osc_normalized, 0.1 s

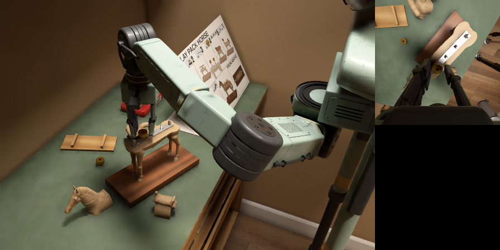R 638 140 192, 0 0 -100, -95 -33 0, 32. Base. Camera 228 809 792, 31 -74 -60, -91 -41 2

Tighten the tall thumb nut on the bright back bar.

[0.000, 0.000, 0.000, 0.001, 0.001, 0.036, 0.73, 0.000, 0.000, 0.000]
